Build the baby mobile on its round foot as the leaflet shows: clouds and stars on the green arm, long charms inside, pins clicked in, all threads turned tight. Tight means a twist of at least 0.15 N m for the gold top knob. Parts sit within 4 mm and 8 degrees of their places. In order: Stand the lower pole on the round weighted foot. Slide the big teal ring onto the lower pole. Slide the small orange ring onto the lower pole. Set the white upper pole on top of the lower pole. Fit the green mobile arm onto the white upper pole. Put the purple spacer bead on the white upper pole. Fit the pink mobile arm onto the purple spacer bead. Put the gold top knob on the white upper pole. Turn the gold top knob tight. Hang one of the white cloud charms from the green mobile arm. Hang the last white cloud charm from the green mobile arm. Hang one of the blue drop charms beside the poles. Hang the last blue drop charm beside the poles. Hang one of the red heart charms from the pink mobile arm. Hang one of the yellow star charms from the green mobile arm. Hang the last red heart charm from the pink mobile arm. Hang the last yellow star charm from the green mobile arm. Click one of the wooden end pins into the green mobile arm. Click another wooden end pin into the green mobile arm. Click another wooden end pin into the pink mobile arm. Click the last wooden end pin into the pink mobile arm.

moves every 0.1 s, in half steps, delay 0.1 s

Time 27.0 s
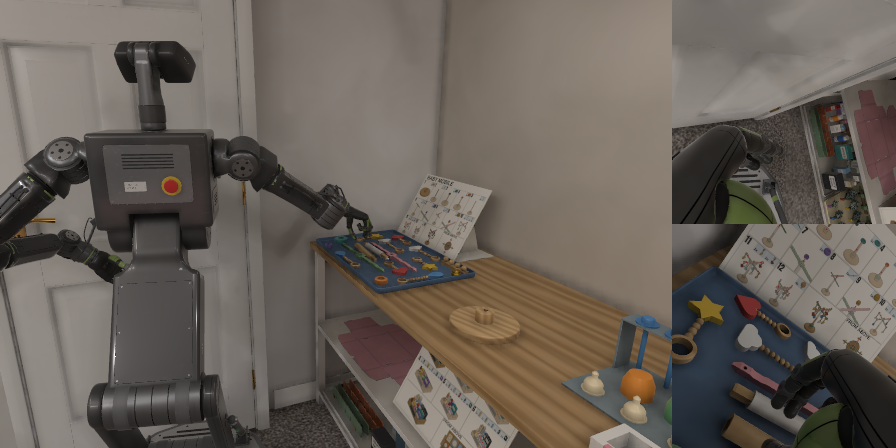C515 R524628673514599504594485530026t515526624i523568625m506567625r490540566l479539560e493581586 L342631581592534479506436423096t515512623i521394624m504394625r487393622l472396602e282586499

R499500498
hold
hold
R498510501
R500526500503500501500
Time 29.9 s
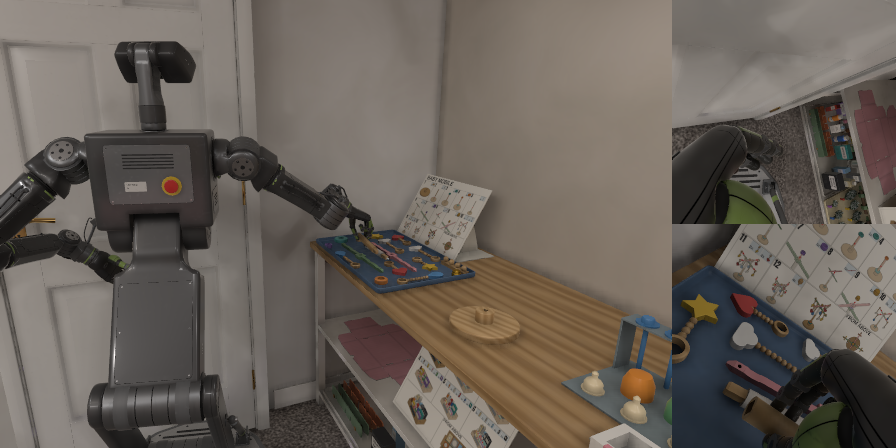C515 R527623670510599507595488529017t515532625i522563627m502564628r490540566l479539560e496580583 L342631581592534479506436423096t515512623i521394624m504394625r487393622l472396602e282586499

R551424418508504520500
R553432417510506520500e543456412
R553434421512506519500e522482418
R559436419515508516500e502510424
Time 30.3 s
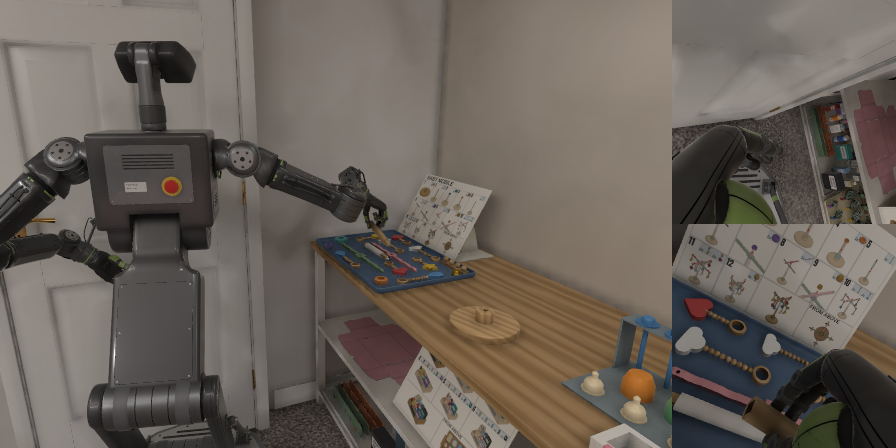C515 R537608653496599514597500525017t515532625i522563627m502564628r490540566l479539560e508569565 L343631581592534479506436423096t515512623i521394624m504394625r487393622l472396602e282586499

R566436410518512512500
R571438401521516509500
R573442396523518504500
R574448394526522501500
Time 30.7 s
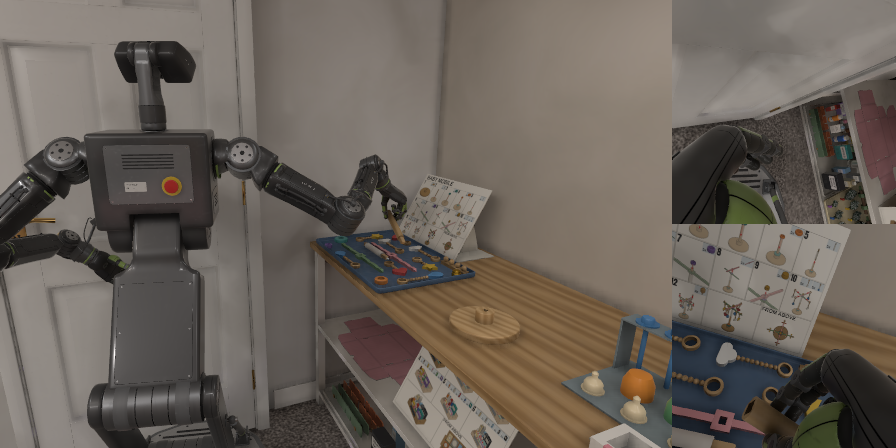C515 R551594634490595530598505517017t515532625i522563627m502564628r490540566l479539560e506574550 L342631581592534479506436423096t515512623i521394624m504394625r487393622l472396602e282586499

R572456392531526497500e468536446
R568462389534528493500
R565468386535528491500
R561474386534530489500
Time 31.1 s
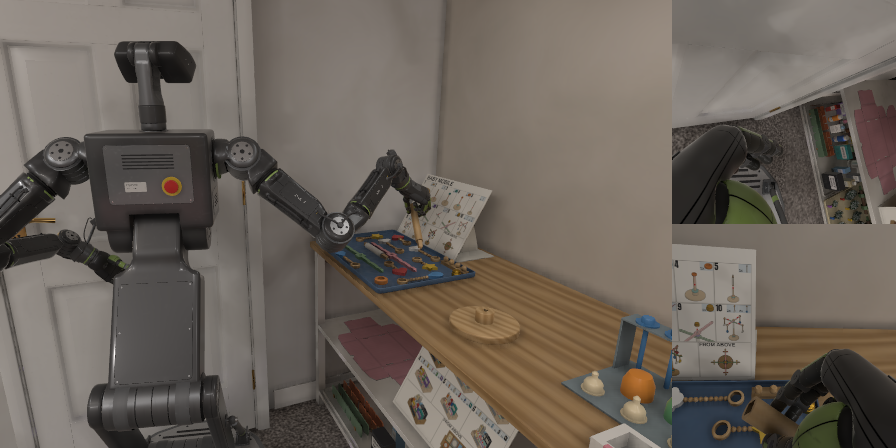C515 R568585611500585553600501499017t515532625i522563627m502564628r490540566l479539560e499583538 L343631581592534479506436423096t515512623i521394624m504394625r487393622l472396602e282586499

R557480383536532488500e453540467
R551484379537532485500e450538472
R546490377537532484500e448540482
R542494376538534481500e450538492
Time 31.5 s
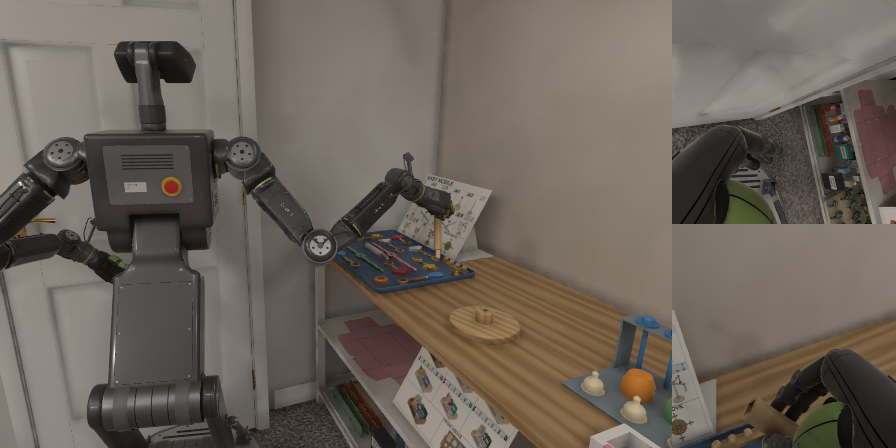C515 R581581585522566572597495475017t515532625i522563627m502564628r490540566l479539560e489591531 L343631580592534479506436423096t515512623i521394624m504394625r487393622l472396602e282586499

R537498376538534481500
R531502376535534480500
R526506376535534480500
R523508373537536479500
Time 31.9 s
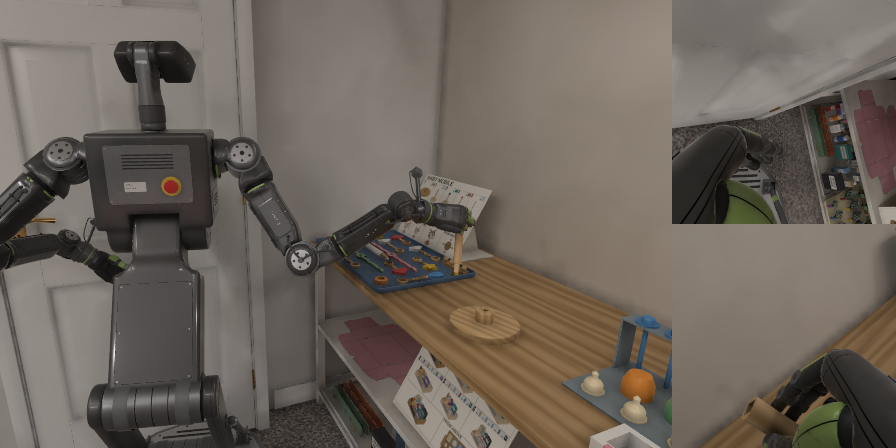C515 R590580557549540578586492450017t515532625i522563627m502564628r490540566l479539560e479599530 L343631580592534479506436423096t515512623i521394624m504394625r487393622l472396602e282586499

R519510372537536479500
R514514376535536480500
R512518382532536479500
R510528404528530483500
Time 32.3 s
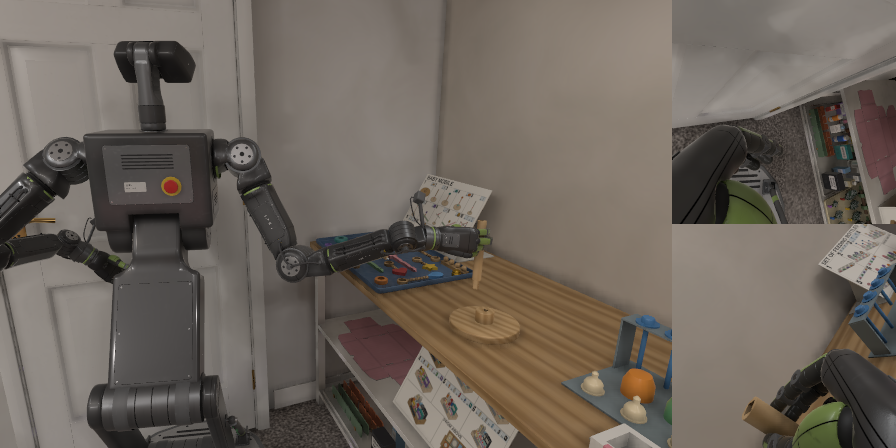C515 R595582529572511568569497428017t515532625i522563627m502564628r490540566l479539560e474602531 L343631580592534479506436423096t515512623i521394624m504394625r487393622l472396602e282586499

R506542448515516490500
R500542485505506496500
R499524498
R499504503
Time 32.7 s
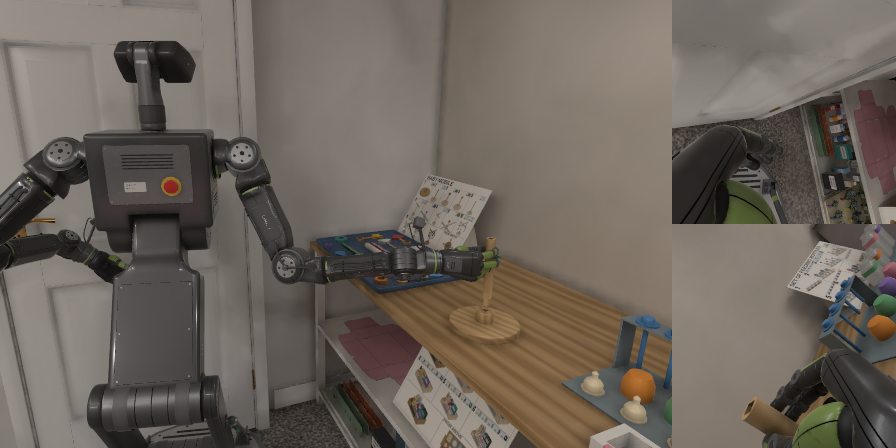C515 R596591518580499560560501420017t515532625i522563627m502564628r490540566l479539560e471602528 L343631580592534479506436423096t515512623i521394624m504394625r487393622l472396602e282586499

hold
hold
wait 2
R500494504
R500494506
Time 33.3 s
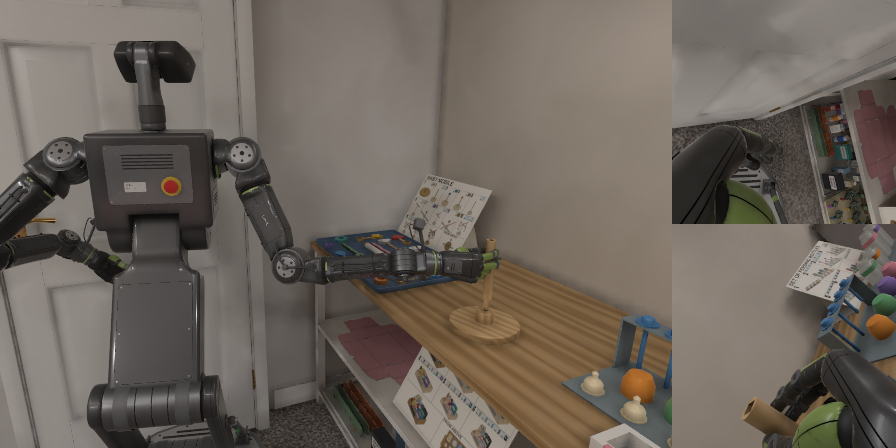C515 R597591518580499560560501420017t515532625i522563627m502564628r490540566l479539560e471602527 L342631581592534479506436423096t515512623i521394624m504394625r487393622l472396602e282586499

hold
hold
hold
R497506503501500502500
R497516503500500504500
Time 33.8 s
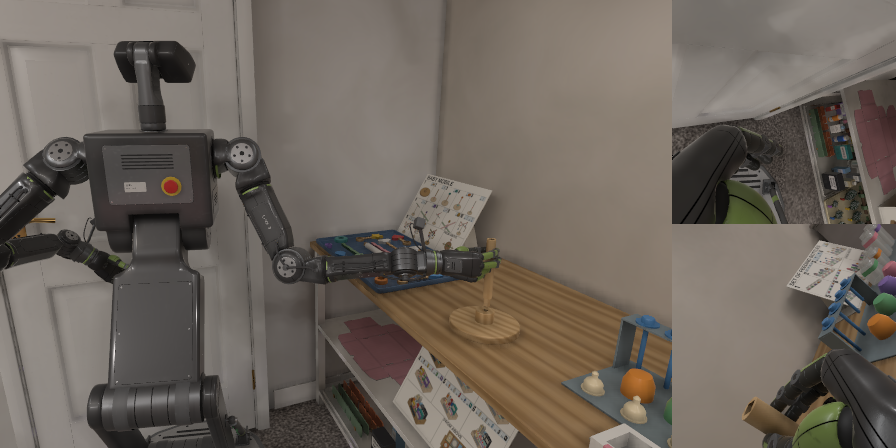C515 R597590519580499560560501420017t515532625i522563627m502564628r490540566l479539560e471602528 L342631581592534479506436423096t515512623i521394624m504394625r487393622l472396602e282586499

R497518503
R499514503
R498508501
hold
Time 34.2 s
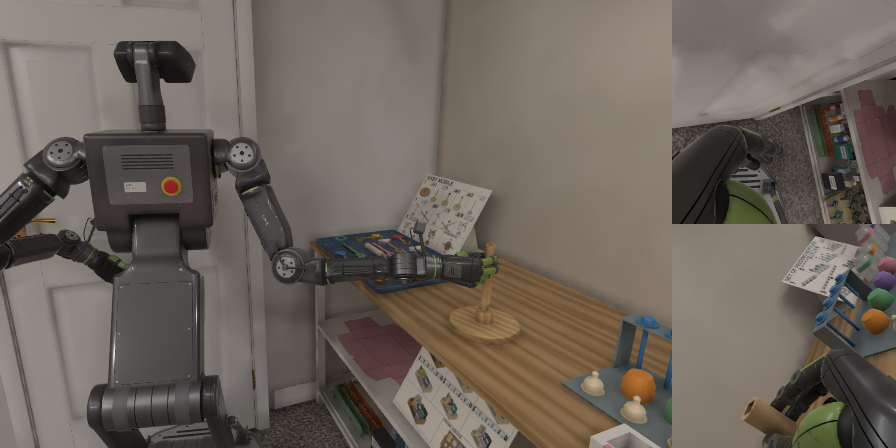C515 R597595519580501560560502420017t515532625i522563627m502564628r490540566l479539560e471602527 L342631581592534479506436423096t515512623i521394624m504394625r487393622l472396602e282586499

hold
hold
R499508503
R499518503501500502500
R498520501
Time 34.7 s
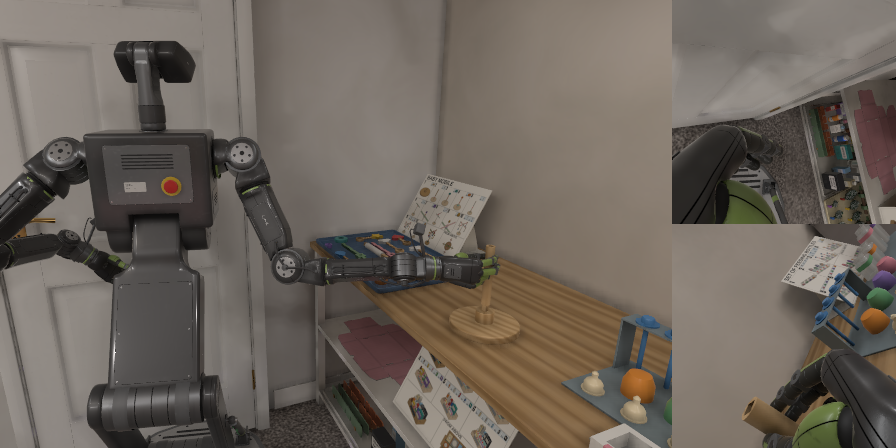C515 R597596519580501561560502420017t515532625i522563627m502564628r490540566l479539560e471602527 L342631581592534479506436423096t515512623i521394624m504394625r487393622l472396602e282586499

R499514503
R498506501
R498500501
hold
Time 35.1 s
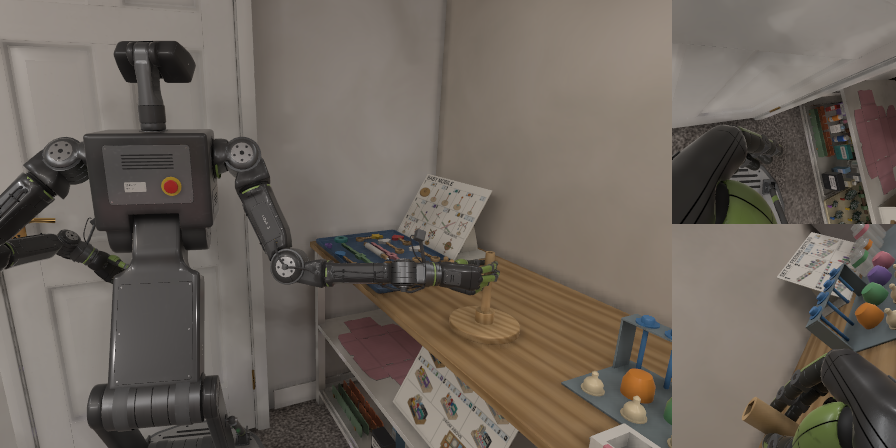C515 R597599519580501560560503420017t515532625i522563627m502564628r490540566l479539560e470602526 L343631580592534479506436423096t515512623i521394624m504394625r487393622l472396602e282586499

hold
Rt499502499i499490497m500495498
Rt500501499i500497499m500498499
Rt501500500i500502500m500501500
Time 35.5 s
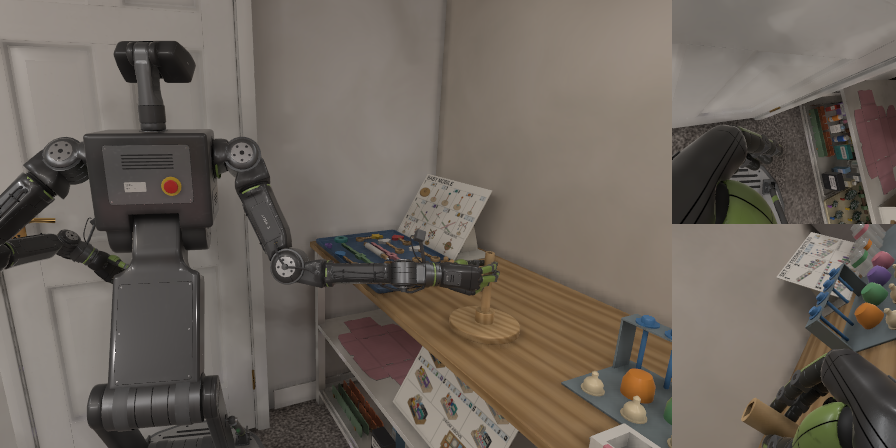C515 R597599519580501560560503420018t515529626i521562626m502563627r490540566l479539560e470602525 L342631581592534479506436423096t515512623i521394624m504394625r487393622l472396602e282586499

Rt501500500i500505501m500505501
Rt500497500i499506500m499506500
Rt500489499i500511499m501511499
Rt500492499i502507499m503506498
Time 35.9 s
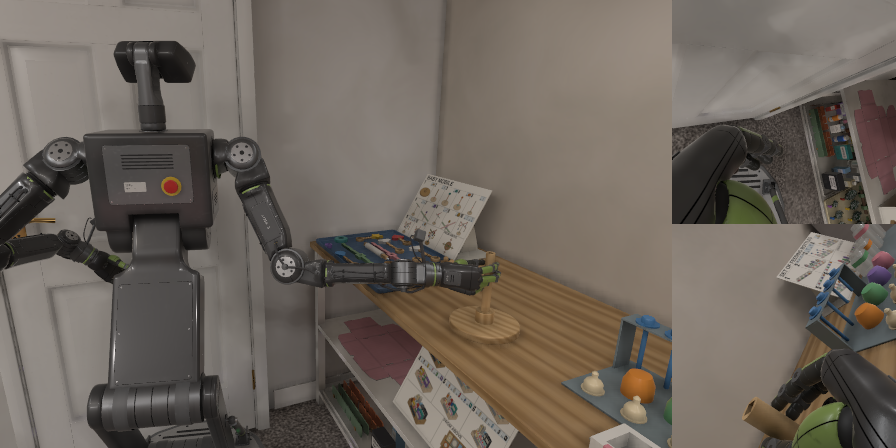C515 R597599519580501560560503420027t515527626i521568627m502569628r490540566l479539560e470602525 L342631581592534479506436423096t515512623i521394624m504394625r487393622l472396602e282586499

Ri502503499
Rt500500499m503499499
Rt500501500i501499500
hold
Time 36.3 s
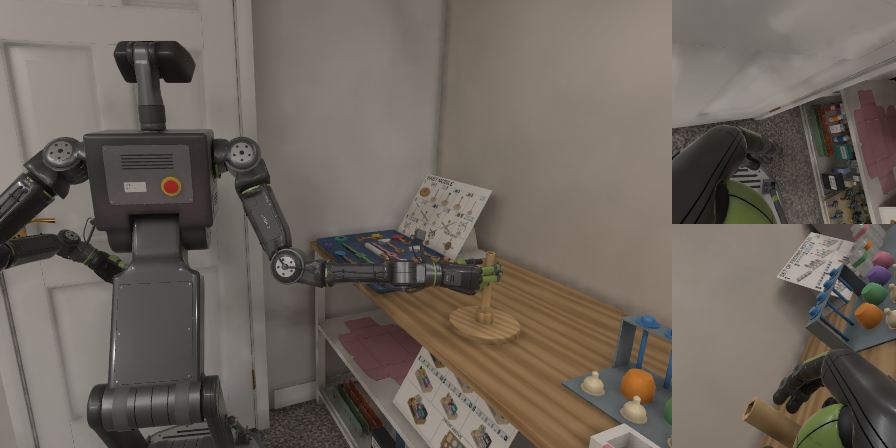C515 R597599519580501560560503420037t515521624i523573625m506573626r490540566l479539560e470602525 L342631580592534479506436423096t515512623i521394624m504394625r487393622l472396602e282586499

hold
R477496485
R452496470m500499500
R429490461498498501500
R418480472494494502500
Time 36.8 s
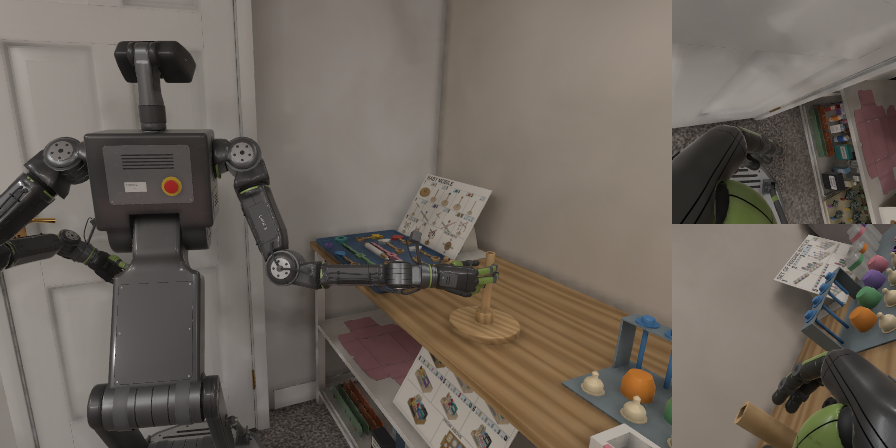C515 R592600515580502560560503420037t515521625i524573626m506573626r490540566l479539560e466603523 L343631581592534479506436423096t515512623i521394624m504394625r487393622l472396602e282586499

R430462525489488504500
R450446582483482507500e466520522
R463442609481480507500
R465446613481478507500
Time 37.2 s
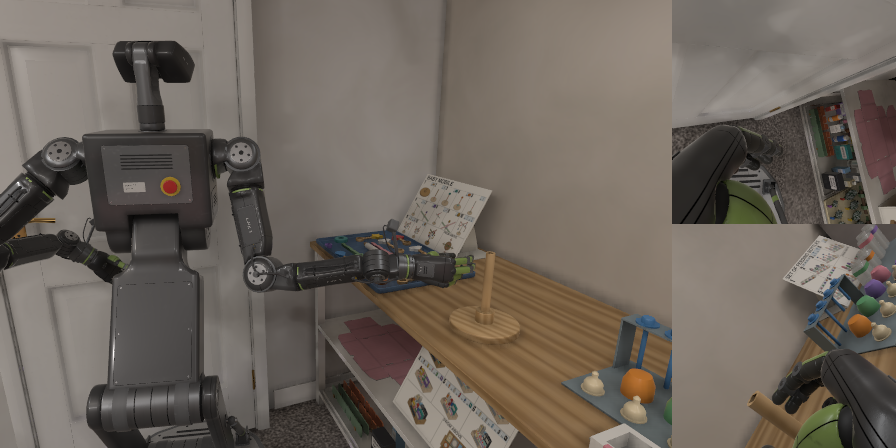C515 R578593519574509566566499425036t515521625i524573626m506572626r490540566l479539560e453607522 L342631580592534480506436423096t515512623i521394624m504394625r487393622l472396602e282586499

R464452615480476508500
R462456616480474510500
R460462617482474509500
R459470619481474507500
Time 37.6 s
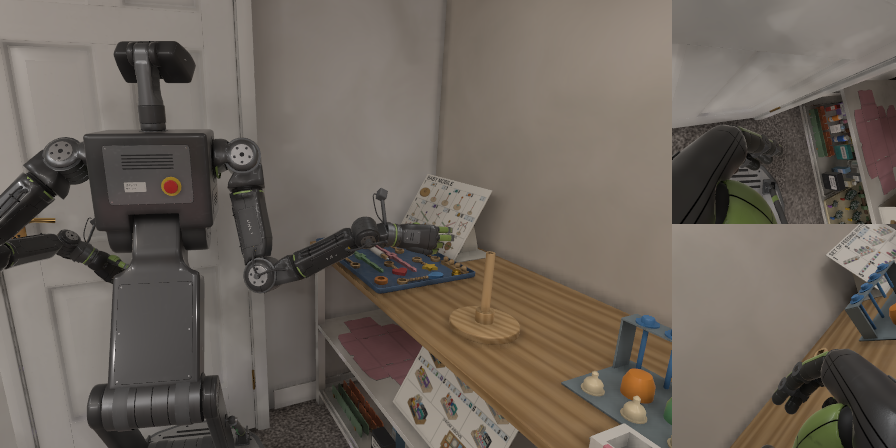C515 R569583544562524575578494438036t515521625i524573626m506572626r490540566l479539560e453609528 L342631581592534479506436423096t515512623i521394624m504394625r487393622l472396602e282586499

R459478619481474507500
R459484619481474507500
R457492620482472509500
R456498618482472509500
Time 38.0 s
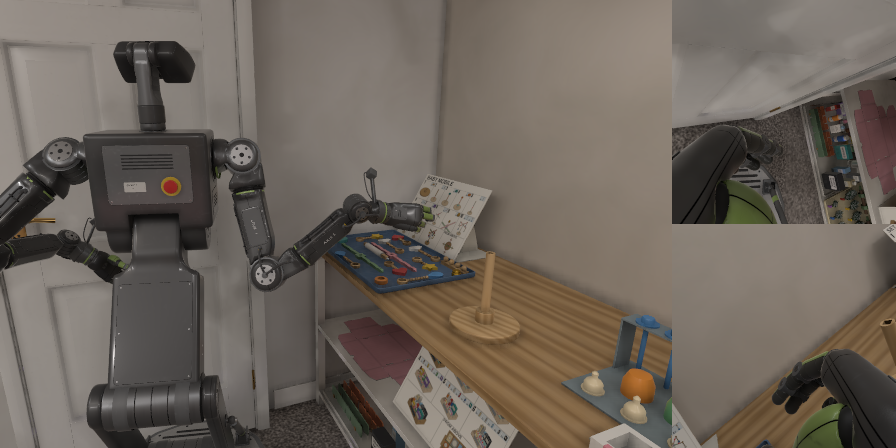C515 R559579570545538581589491455036t515521625i524573626m506572626r490540566l479539560e456609531 L342631581592534479506436423096t515512623i521394624m504394625r487393622l472396602e282586499

R456504618481472507500
R456510618481472507500
R455516616481474507500
R454520617481472507500
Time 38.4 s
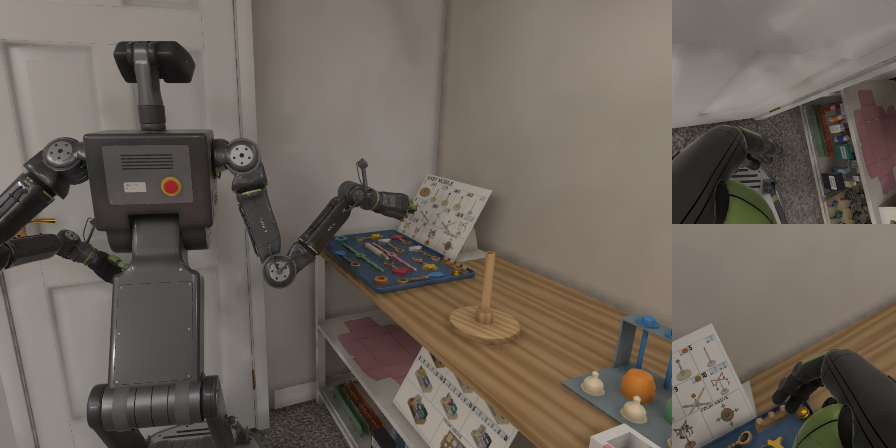C515 R549580596525552582597492475036t515521625i524573626m506572626r490540566l479539560e462609536 L342631581592534479506436423096t515512623i521394624m504394625r487393622l472396602e282586499

R454524617481472507500
R455528616481472507500
R457532616483472505500e536488537
R456534614483474505500e535486540
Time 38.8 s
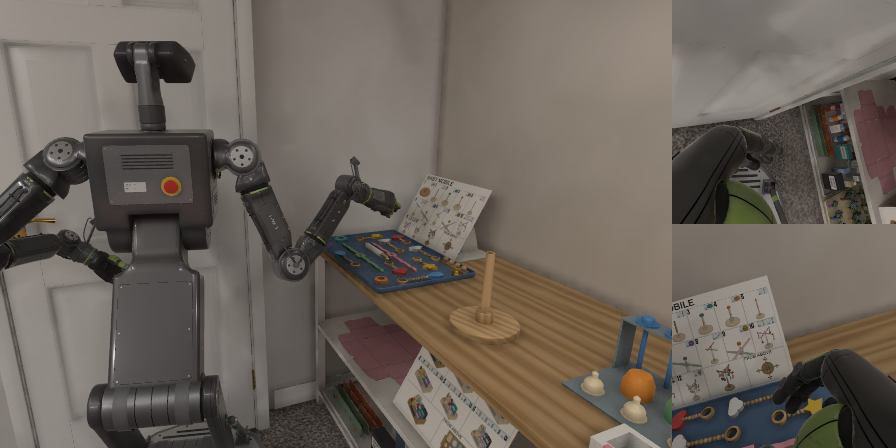C515 R539586621506564577600495496036t515521625i524573626m506572626r490540566l479539560e469607544 L342631581592534479506436423096t515512623i521394624m504394625r487393622l472396602e282586499

R455536614484474504500e532488550
R456538614486474503500e526488556
R456540612486476503500e521486558
R456540612488476503500
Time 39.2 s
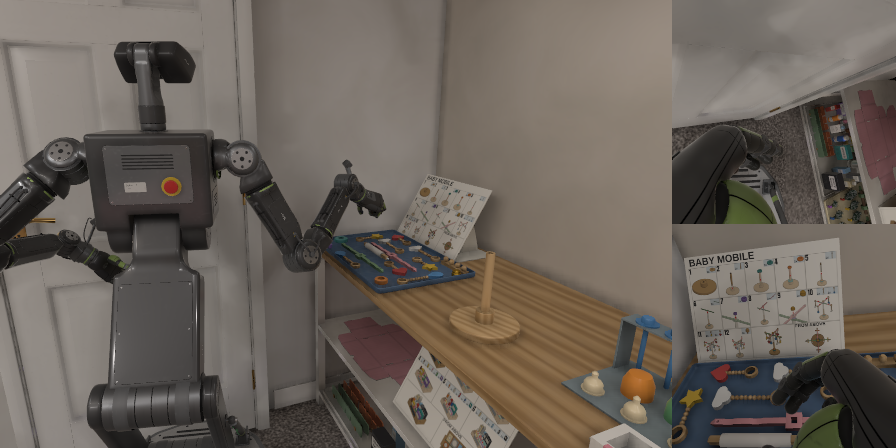C515 R529595645489573568599499516036t515521625i524573626m506572626r490540566l479539560e476605555 L342631581592534479506436423096t515512623i521394624m504394625r487393622l472396602e282586499

R458542611489476500500
R459542609491478499500
R466534593494482500500
R472524571497486499500
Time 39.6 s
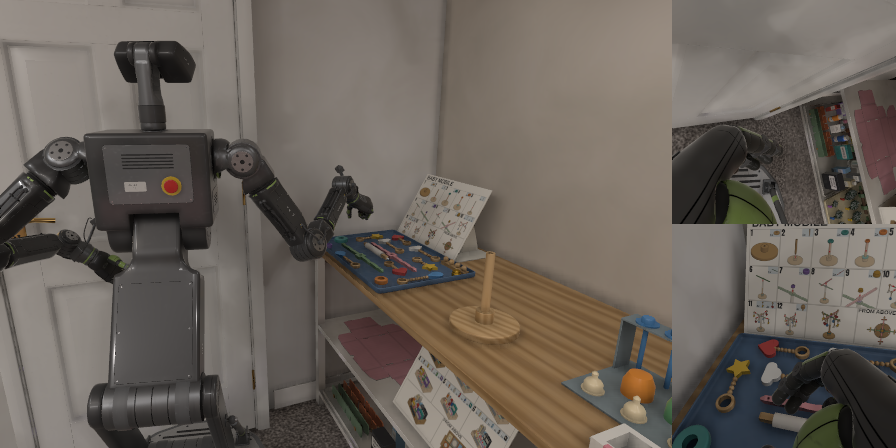C515 R519605669478579558594502533036t515521625i524573626m506572626r490540566l479539560e479601569 L342631581592534479506436423096t515512623i521394624m504394625r487393622l472396602e282586499

R483512539
R494502511500498500500
hold
hold
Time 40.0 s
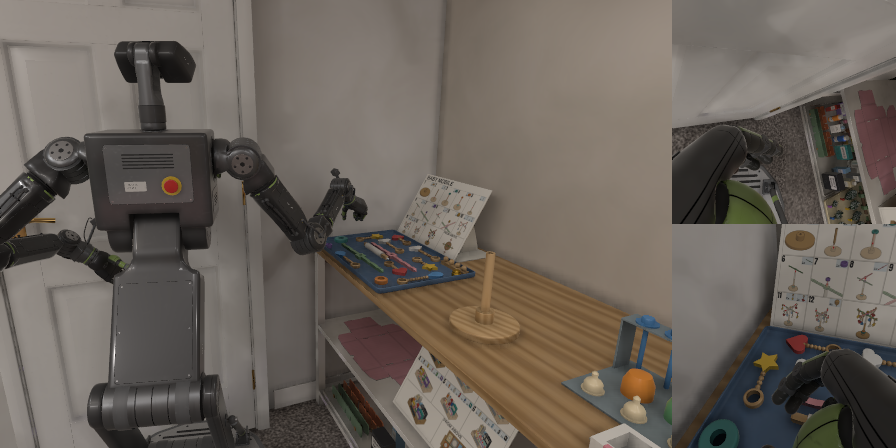C515 R515609679474580554592503540036t515521625i524573626m506572626r490540566l479539560e479599576 L342631581592534479506436423096t515512623i521394624m504394625r487393622l472396602e282586499

hold
hold
R499500498
hold
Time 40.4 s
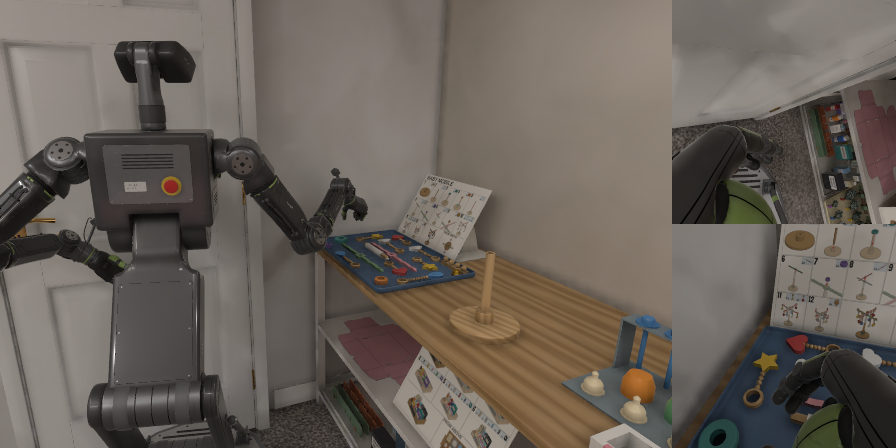C515 R515608679474580554592503540036t515521625i524573626m506572626r490540566l479539560e479599576 L342631581592534479506436423096t515512623i521394624m504394625r487393622l472396602e282586499

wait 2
Rt500499500i500502500m500499499
Rt500492501i499510501m499491495
Rt500480501i496521501m499476477
Rt500472499i495527499m500475462
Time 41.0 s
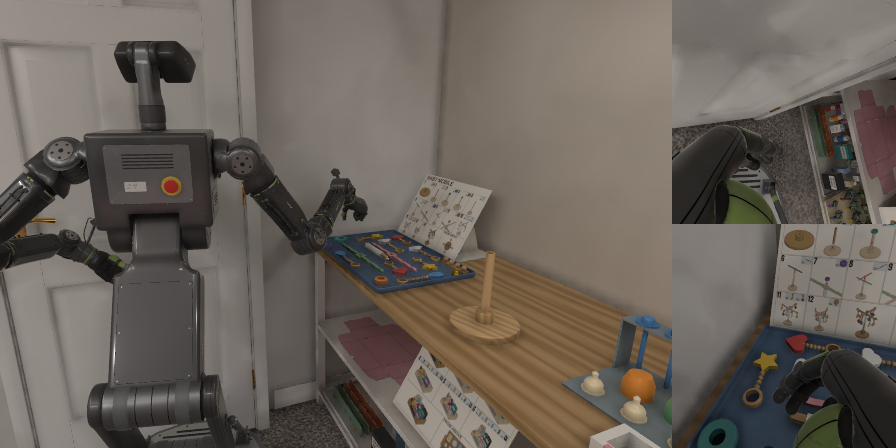C515 R515609678474580554592503540039t515519625i523576626m506569624r490540566l479539560e479599576 L342631581592534479506436423096t515512623i521394624m504394625r487393622l472396602e282586499

Rt500476497i494521497m499485463
Rt500486497i496511497m500495476
Ri497504498m501498491
Rm501499494
